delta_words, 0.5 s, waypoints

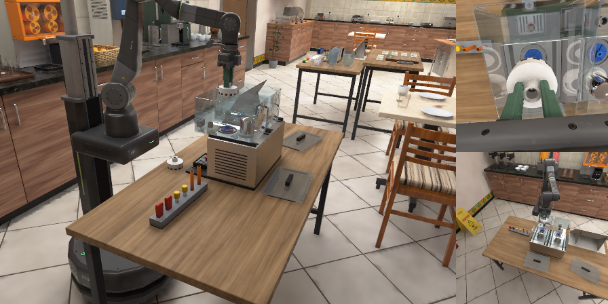R 12 318 1341, 0 100 0, 42 0 91, 22. Base. Camera 714, 2 42 91, 100 -4 0

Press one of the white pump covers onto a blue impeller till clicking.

R right 4 down 108 away 4 tipaway 0 close 22 B500500500
